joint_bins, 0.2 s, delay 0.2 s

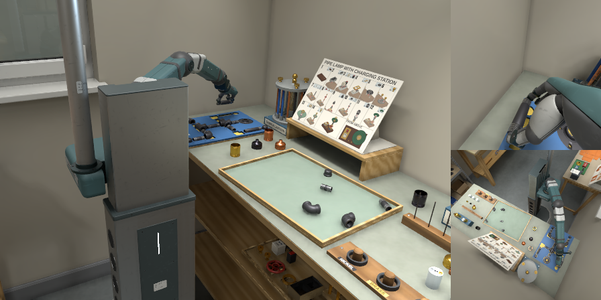R joints 55 68 48 17 46, 561 -657 87, 53 0 -85, -1 -100 -1, 46, tips 15 7 125, 16 90 128, 7 45 63. Torso joints 664. Base. Camera -1197 385 743, 78 -47 -41, -50 -86 3

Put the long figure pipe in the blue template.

128 136 124 124 128 81 128 128 128 128 128 128 128 128 128 128 128 128 128
